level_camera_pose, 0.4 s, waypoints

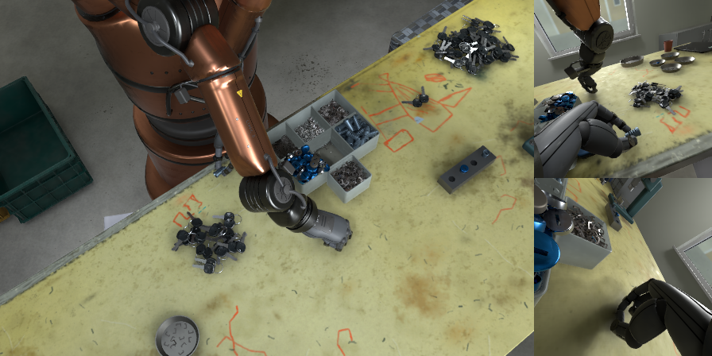R 70 913 356, 3 100 0, 97 -3 -22, 0, tips 14 32 90, 16 45 91, 6 37 61, -9 34 54. L -141 879 498, -40 82 -40, -70 0 71, 1, tips 13 -30 104, 13 -50 106, 6 -37 56, -8 -35 50. Camera 913, -5 88 47, 100 6 0
R518728339503600500597497478000t500500500i500500500m500500500r500500500 L465720375460582460430500571001t500500500i500500500m500500500r500500500

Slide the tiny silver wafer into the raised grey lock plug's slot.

R518725339503600500597497478000r500500501 L465720375460582460430500571000t500495499i501505499m500499500
